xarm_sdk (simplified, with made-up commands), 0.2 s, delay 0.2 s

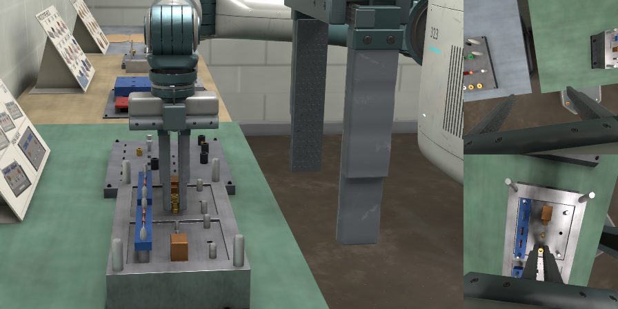R 534 -28 65, 0 0 -100, -100 1 0, 12. L 446 504 278, 0 0 -100, 0 -100 0, 128. Base. Camera 570 937 435, -12 -95 -29, -99 12 1
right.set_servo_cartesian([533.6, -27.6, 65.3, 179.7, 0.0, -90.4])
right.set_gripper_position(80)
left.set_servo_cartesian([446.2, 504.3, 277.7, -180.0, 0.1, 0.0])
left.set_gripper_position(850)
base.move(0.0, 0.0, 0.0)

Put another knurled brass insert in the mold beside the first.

right.set_servo_cartesian([533.6, -27.2, 62.9, 180.0, 0.0, -90.4])
right.set_gripper_position(0)
left.set_servo_cartesian([446.2, 504.2, 277.7, -179.9, 0.2, 0.0])
base.move(0.1, -0.2, 0.0)
